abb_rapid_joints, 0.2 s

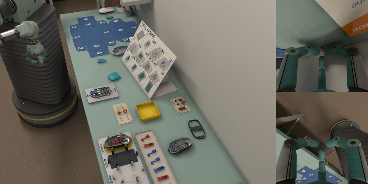R joints 92 76 -85 123 -125 117 45, 371 -381 133, 0 0 -100, -80 60 0, 21, tips 0 -18 132, 16 9 132, -16 9 132. L joints 57 58 -55 50 -101 57 70, 644 563 15, 62 -15 -77, -17 93 -32, 15, tips 0 16 133, 13 -7 133, -13 -8 132. Torso joints 312. Base. Camera 1305 -1448 1175, -21 68 -70, 95 30 1
T_ROB_R: MoveAbsJ [92.0,76.2,-85.2,123.3,-125.3,116.8,45.1], vmax, fine, tool0;
T_ROB_R: g_MoveTo 20.7;
T_ROB_R: Set_thumb [0.0,-18.1,132.5];
T_ROB_R: Set_index [15.8,9.3,132.3];
T_ROB_R: Set_middle [-16.1,9.3,132.5];
T_ROB_L: MoveAbsJ [57.5,58.1,-55.3,50.5,-100.5,57.2,70.4], vmax, fine, tool0;
T_ROB_L: g_MoveTo 14.8;
T_ROB_L: Set_thumb [0.0,15.8,132.8];
T_ROB_L: Set_index [13.2,-7.5,132.8];
T_ROB_L: Set_middle [-13.2,-7.5,132.4];
Set_torso [311.5];
Set_base [0.0,0.0,0.0];

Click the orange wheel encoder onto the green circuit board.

T_ROB_R: g_MoveTo 20.5;
T_ROB_R: Set_thumb [0.0,-18.7,132.7];
T_ROB_R: Set_index [15.9,9.3,132.3];
T_ROB_R: Set_middle [-16.2,9.7,133.0];
T_ROB_L: MoveAbsJ [57.2,57.7,-55.2,50.1,-100.4,56.9,70.2], vmax, fine, tool0;
T_ROB_L: g_MoveTo 15.1;
T_ROB_L: Set_thumb [0.0,15.7,132.7];
T_ROB_L: Set_index [13.5,-7.7,133.0];
T_ROB_L: Set_middle [-13.2,-7.7,132.7];
Set_base [0.0,0.2,0.0];
